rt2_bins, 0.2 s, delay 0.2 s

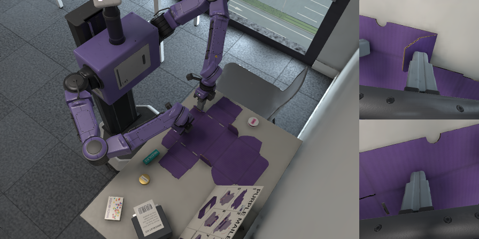R 443 3 16, 0 28 -96, -2 96 28, 0. L 420 125 47, 1 -24 -97, -1 97 -24, 0. Base. Camera 868 -527 1230, -34 39 -86, 74 68 1

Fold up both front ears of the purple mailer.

0 125 109 146 120 128 128 255 128 127 123 129 128 128 255 128 128 128
